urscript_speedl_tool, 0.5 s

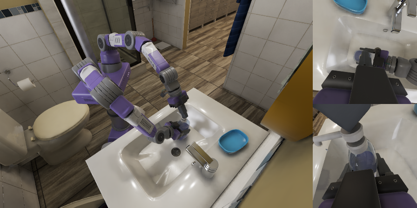R 111 722 490, 69 50 52, 60 0 -80, 61. L 108 601 483, 35 84 -40, -74 -1 -67, 0. Camera 701, -5 72 69, 100 7 0

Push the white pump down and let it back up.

speedl(in_tool([0.000, 0.000, 0.000, 0.00, 0.00, 0.00]), a=5) # right
rq_move(116) # right
speedl(in_tool([0.014, 0.000, -0.023, 0.00, 0.00, 0.00]), a=5) # left
rq_move(255) # left
